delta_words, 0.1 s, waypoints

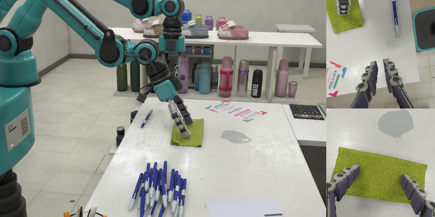R 76 465 1090, 47 88 -7, -14 0 -99, 91. L 30 392 1296, -1 99 -11, -99 1 13, 15. Camera 1402, 0 35 94, 100 -1 0

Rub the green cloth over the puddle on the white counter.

R right 49 near 9 ccw 1 close 1 L away 1 tipaway 0 open 1
